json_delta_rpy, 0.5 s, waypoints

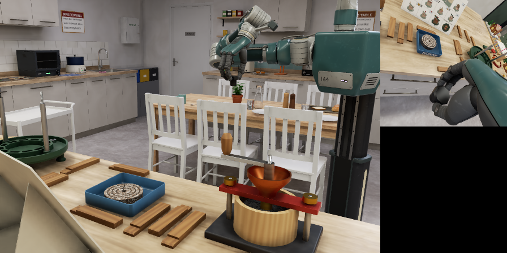R 427 -166 1249, -1 0 -100, 100 -7 -1, 30, tips 15 25 124, 24 70 125, 6 70 125, -10 43 56, -22 41 51. Base. Camera 1214 715 1357, -55 -80 -24, -83 56 1

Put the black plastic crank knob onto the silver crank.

{"arm": {"position": {"x": 0.1, "y": -0.3, "z": 0.4}, "grip": 0.15, "thumb": {"thumb_x": 1.6, "thumb_y": 23.4, "thumb_z": -7.4}, "index": {"index_x": -2.3, "index_y": -12.7, "index_z": -3.2}, "middle": {"middle_x": -0.2, "middle_y": -11.8, "middle_z": -4.0}, "ring": {"ring_x": -0.3, "ring_y": -0.5, "ring_z": 0.1}, "little": {"little_x": 0.6, "little_y": -0.5, "little_z": 0.5}}, "base": {"forward": 75.6, "left": 71.6, "turn_left": 16.0}}
